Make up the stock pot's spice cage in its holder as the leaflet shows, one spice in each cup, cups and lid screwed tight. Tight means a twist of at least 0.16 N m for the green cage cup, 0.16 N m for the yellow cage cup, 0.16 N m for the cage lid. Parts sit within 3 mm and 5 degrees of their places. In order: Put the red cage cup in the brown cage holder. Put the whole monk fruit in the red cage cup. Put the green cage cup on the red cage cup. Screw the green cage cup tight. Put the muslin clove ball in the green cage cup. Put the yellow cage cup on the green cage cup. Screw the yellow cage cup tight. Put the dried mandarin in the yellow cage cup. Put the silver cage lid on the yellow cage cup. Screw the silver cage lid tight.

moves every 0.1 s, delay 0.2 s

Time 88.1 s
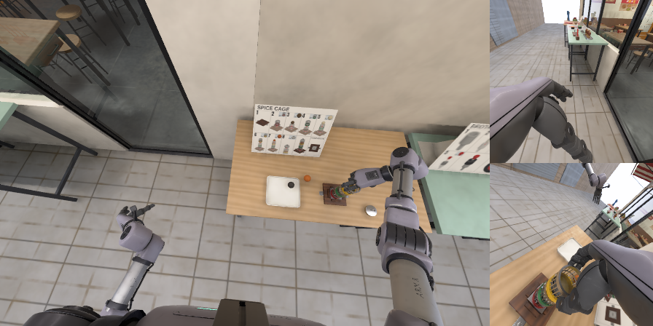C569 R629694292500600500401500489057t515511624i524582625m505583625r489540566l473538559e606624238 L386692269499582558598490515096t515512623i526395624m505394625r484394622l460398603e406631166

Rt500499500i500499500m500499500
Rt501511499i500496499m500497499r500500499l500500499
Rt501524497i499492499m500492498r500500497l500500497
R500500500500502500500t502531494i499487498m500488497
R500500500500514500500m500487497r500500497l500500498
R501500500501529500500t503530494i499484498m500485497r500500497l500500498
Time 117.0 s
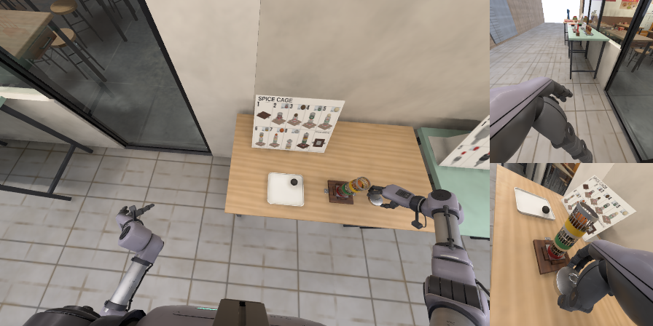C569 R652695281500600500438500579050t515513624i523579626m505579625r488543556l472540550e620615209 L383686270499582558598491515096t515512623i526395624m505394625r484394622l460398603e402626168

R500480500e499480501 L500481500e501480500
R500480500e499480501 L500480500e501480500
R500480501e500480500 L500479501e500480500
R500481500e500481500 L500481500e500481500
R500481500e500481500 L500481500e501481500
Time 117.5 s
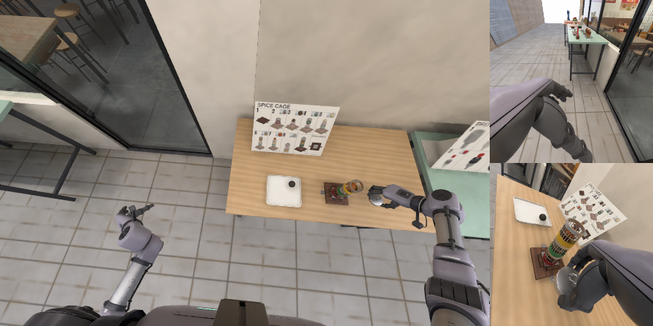C569 R648695279500600500440500580050t515513624i523579626m505579625r488543556l472540550e615615207 L379686272500582558599491514096t515512623i526395624m505394625r484394622l460398603e396626169

R500483500e499482502 L500484500e502482500
R500487500e497484505 L500488500e504484501
L500495500
R500499500
L500499500
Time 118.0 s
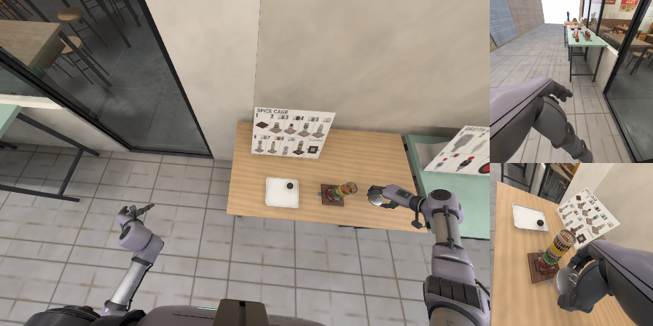C569 R652697279499600500438500579050t515513624i523579626m505579625r488543556l472540550e619617209 L383688268499582558598490515096t515512623i526395624m505394625r484394622l460398603e403628166

hold
hold
R493494504500492499500
R484488508500482499500
R475482513500473500500
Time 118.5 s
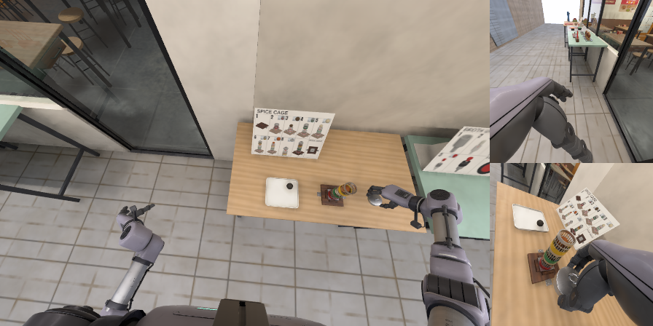C569 R652698279500600500437500578050t515513624i523579626m505579625r488543556l472540550e619618209 L383690268499582558598490515096t515512623i526395624m505394625r484394622l460398603e403630166

R470479515499466500500
R465476518499460500500
R462476520500457500500
R465482518500459500500
R471490515499463500500
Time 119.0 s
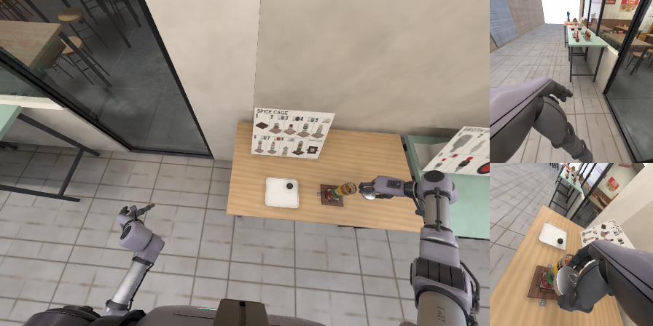C569 R636688287501600501404501528050t515513624i523579626m505579625r488543556l472540550e613621223 L383690268499582558598491515096t515512623i526395624m505394625r484394622l460398603e403630166

R481501510499473500500
R491509504499484500500
R496508500
R498502501499498500500
hold
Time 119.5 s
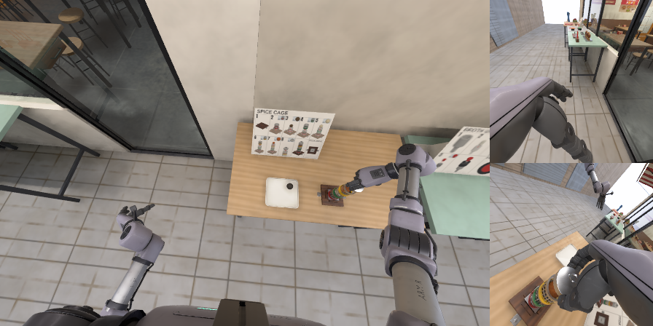C569 R626687293500600501403501478050t515513624i523579626m505579625r488543556l472540550e603623238 L383690268499582558598491515096t515512623i526395624m505394625r484394622l460398603e403630166

hold
hold
R501506500500499500500
R500511500
R499512500
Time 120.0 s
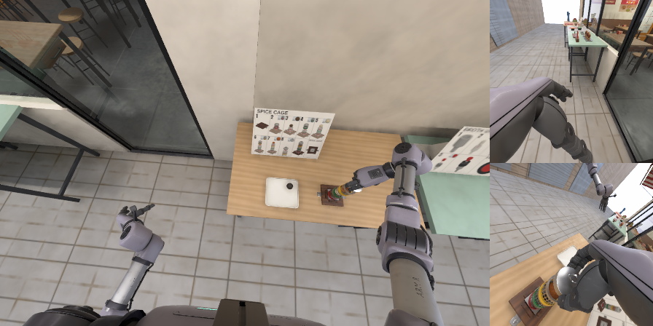C569 R625687293500600500403500477050t515513624i523579626m505579625r488543556l472540550e603622239 L383690268499582558598490515096t515512623i526395624m505394625r484394622l460398603e403630166

R500511500500499500500
R500509500
R500507500
hold
hold
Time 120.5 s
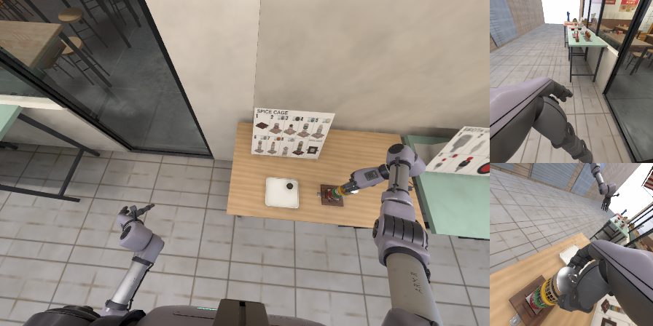C569 R625693293500600500403500475050t515513624i523579626m505579625r488543556l472540550e600621244 L383690269499582558598490515096t515512623i526395624m505394625r484394622l460398603e403630166

hold
R500502500500514500500
R500502500500529500500
R500502498500541500500
R500502499501549500500
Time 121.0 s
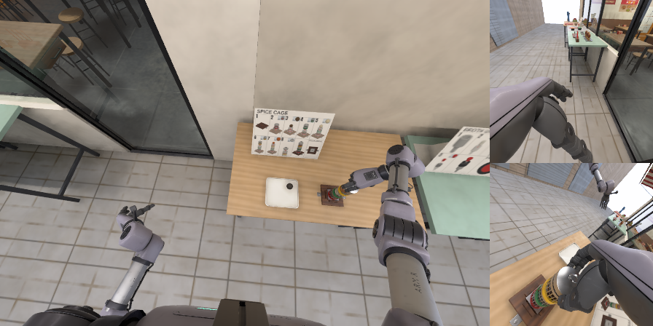C569 R625694293500600500401500484050t515513624i523579626m505579625r488543556l472540550e601622241 L383690269499582558598490515096t515512623i526395624m505394625r484394622l460398603e403630166

R500502499501554500500
R499502499501554500500
R499502499501554500500 L500500500
R499503499501552500500
R499503499501550500500
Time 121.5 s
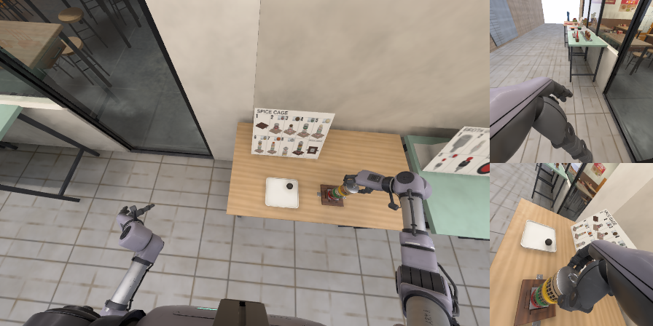C569 R625694293501600499434502575050t515514624i523579626m505579625r488543556l472540550e612627202 L383690268499582558598490515096t515512623i526395624m505394625r484394622l460398603e403630166

R498502499501549500500
R498502500501550500500
R499502500501553500500
R499502500500555500500m500492499
R499502500500555499500
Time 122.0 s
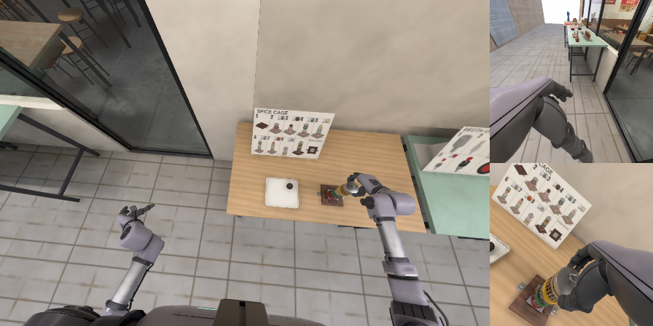C569 R625694293500600499522501598050t515513624i523579626m505579625r488543556l472540550e599637191 L383690268499582558598490515096t515512623i526395624m505394625r484394622l460398603e403630166

R499502500500555499500
R500502500500554499500
R500502500499555500500
R500503500499555500500
R500503500499555499500
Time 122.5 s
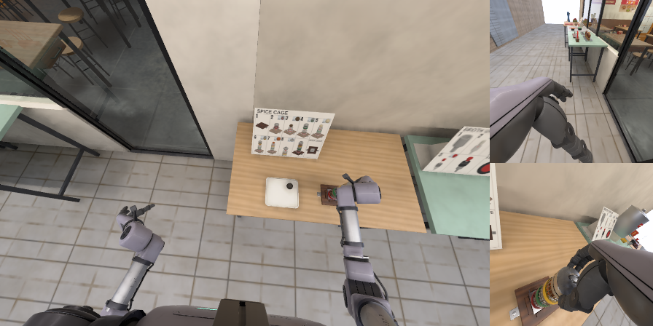C569 R626694293499600501595500532050t514513624i523579626m505579625r488543556l472540550e579647208 L383690268499582558598491515096t515512623i526395624m505394625r484394622l460398603e403630166

R499502500499555500500
R499502499499555500500t504519498
R500503499499554500500
R499502499499549501500
R499502499499539501500
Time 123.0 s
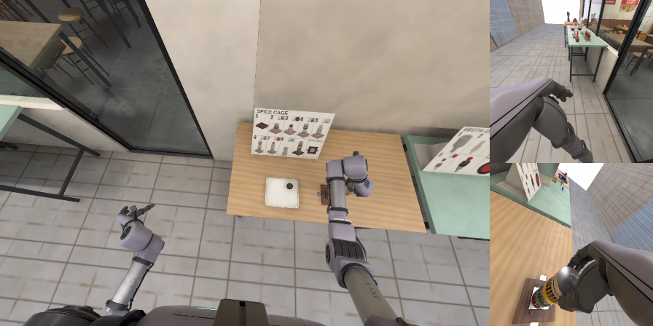C569 R626694293500600501577500436050t514513624i523579626m505579625r488543556l472540550e575639236 L383690268499582558598491515096t515512623i526395624m505394625r484394622l460398603e403630166

R500502499499524500500
hold
R499502499
R499502499500501500500
hold
